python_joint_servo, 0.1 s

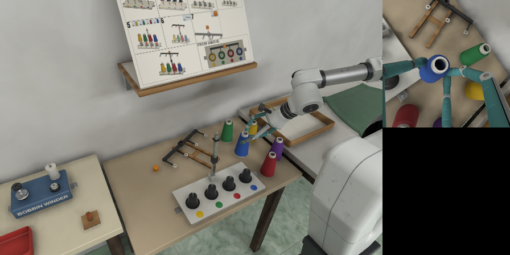R joints 92 69 -107 128 -125 49 -46, 494 -167 130, 51 27 -82, 47 -88 0, 24, tips 0 -45 199, 3 3 199, -4 4 199. Torso joints 346. Camera -61 409 787, 68 -38 -63, -48 -88 2
arm.servo_j([1.608, 1.197, -1.865, 2.227, -2.184, 0.849, -0.811])
arm.gripper.move(0.024)
arm.move_thumb(0.000, -0.045, 0.199)
arm.move_index(0.003, 0.003, 0.199)
arm.move_middle(-0.004, 0.004, 0.199)
torso.move(0.346)

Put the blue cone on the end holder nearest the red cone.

arm.servo_j([1.674, 1.274, -1.909, 2.260, -1.898, 0.748, -1.292])
arm.gripper.move(0.035)
arm.move_thumb(0.000, -0.024, 0.195)
arm.move_index(-0.021, -0.012, 0.186)
arm.move_middle(0.020, -0.012, 0.186)
